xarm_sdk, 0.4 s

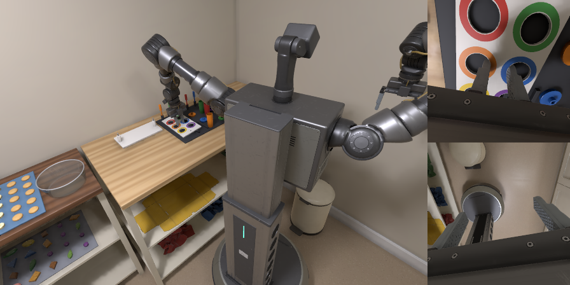R 427 -310 271, 0 0 -100, 0 -100 0, 110. L 151 678 28, 11 -2 -99, 97 -20 11, 27. Base. Camera -635 -289 754, 60 54 -59, 63 -77 -7
right.set_servo_cartesian([426.7, -310.0, 271.5, 180.0, 0.0, 0.0])
right.set_gripper_position(850)
left.set_servo_cartesian([150.9, 678.1, 27.8, 173.7, -0.3, 78.3])
left.set_gripper_position(212)
base.move(0.0, 0.0, 0.0)

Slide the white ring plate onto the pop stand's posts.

right.set_servo_cartesian([426.8, -309.9, 271.5, 180.0, 0.0, 0.0])
left.set_servo_cartesian([150.6, 678.1, 59.6, 173.7, -0.3, 78.3])
left.set_gripper_position(135)
